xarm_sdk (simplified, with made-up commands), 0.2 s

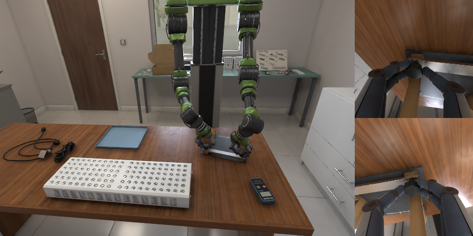R 499 -72 55, -28 13 -95, -45 -89 1, 26, tips 0 -26 145, 12 16 146, -12 18 147. L 572 118 51, -20 28 -94, -45 -88 -16, 28, tips 0 26 146, 12 -18 147, -12 -20 147. Base. Camera 1424 -205 704, -89 -2 -45, -1 100 -3
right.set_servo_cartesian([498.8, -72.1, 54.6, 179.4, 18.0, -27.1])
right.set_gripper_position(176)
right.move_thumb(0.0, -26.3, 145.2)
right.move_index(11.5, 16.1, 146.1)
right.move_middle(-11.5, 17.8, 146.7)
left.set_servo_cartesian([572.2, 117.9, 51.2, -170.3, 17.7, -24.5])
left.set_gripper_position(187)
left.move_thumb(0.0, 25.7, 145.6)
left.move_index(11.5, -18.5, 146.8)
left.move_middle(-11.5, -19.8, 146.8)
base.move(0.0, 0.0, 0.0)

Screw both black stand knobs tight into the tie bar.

right.set_servo_cartesian([497.6, -71.4, 54.8, 180.1, 18.0, -63.4])
right.set_gripper_position(68)
right.move_thumb(0.0, -14.4, 141.4)
right.move_index(11.5, 7.6, 143.3)
right.move_middle(-11.5, 7.7, 142.9)
left.set_servo_cartesian([570.3, 117.3, 51.9, -170.8, 17.8, -55.6])
left.set_gripper_position(78)
left.move_thumb(0.0, 15.2, 142.4)
left.move_index(11.5, -12.5, 144.2)
left.move_middle(-11.5, -11.7, 144.0)
base.move(0.0, 0.1, 0.0)
